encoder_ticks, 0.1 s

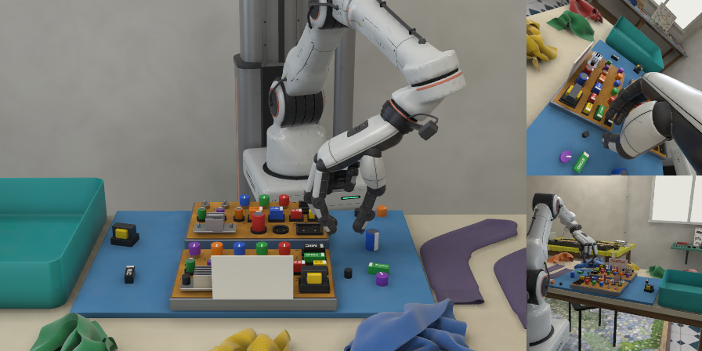R joints -7 34 69 -72 115 79, 676 -57 108, -1 -1 -100, -29 -96 1, 26, tips 21 43 176, 34 90 178, 9 90 178, -14 58 90, -31 56 81. Torso joints 363. Base. Camera 1850 -422 684, -91 17 -37, 19 98 -1
1967,2437,2833,1228,3355,2948,26,21,43,176,34,90,178,9,90,178,-14,58,90,-31,56,81,363,0,0,2048

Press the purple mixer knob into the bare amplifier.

1942,2536,2692,1208,3416,2915,26,21,43,177,34,90,178,9,90,177,-14,58,93,-30,56,84,362,0,0,2048
